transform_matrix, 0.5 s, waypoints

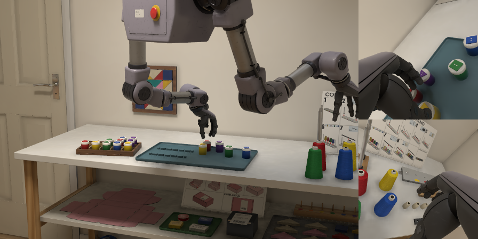R 575 -267 262, 0 0 -100, 100 0 0, 96, tips 15 -12 123, 26 105 124, 5 106 125, -16 106 122, -40 102 103. L 465 347 96, -1 0 -100, -99 -17 1, 44, tips 15 -18 124, 23 -77 126, 5 -76 125, -11 -40 66, -27 -38 59. Base. Camera -960 -1298 610, 60 78 -20, 79 -61 0
right matrix: 0.000 1.000 0.000 0.575 1.000 0.000 -0.001 -0.267 -0.001 0.000 -1.000 0.262; gripper: 0.096; thumb: 0.015 -0.012 0.123; index: 0.026 0.105 0.124; middle: 0.005 0.106 0.125; ring: -0.016 0.106 0.122; little: -0.040 0.102 0.103
left matrix: 0.172 -0.985 -0.006 0.465 -0.985 -0.172 0.003 0.347 -0.004 0.005 -1.000 0.096; gripper: 0.044; thumb: 0.015 -0.018 0.124; index: 0.023 -0.077 0.126; middle: 0.005 -0.076 0.125; ring: -0.011 -0.040 0.066; little: -0.027 -0.038 0.059
base: 0.000 0.000 0.000

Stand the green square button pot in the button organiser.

right matrix: 0.000 1.000 0.000 0.576 1.000 0.000 0.000 -0.267 0.000 0.000 -1.000 0.262
left matrix: -0.158 -0.987 0.000 0.516 -0.987 0.158 0.004 0.272 -0.004 0.001 -1.000 0.088; thumb: 0.014 -0.017 0.124
